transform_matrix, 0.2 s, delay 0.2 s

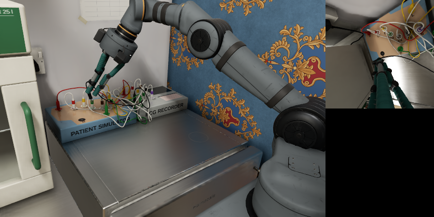R 679 107 163, 28 44 -85, 41 -86 -31, 13. Camera -55 392 451, 72 -56 -41, -60 -80 5
matrix: 0.867 0.412 0.279 0.679 0.265 -0.858 0.440 0.107 0.421 -0.308 -0.853 0.163; gripper: 0.013

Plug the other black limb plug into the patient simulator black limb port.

matrix: 0.760 0.520 0.390 0.690 0.222 -0.771 0.596 0.128 0.611 -0.366 -0.702 0.115; gripper: 0.000
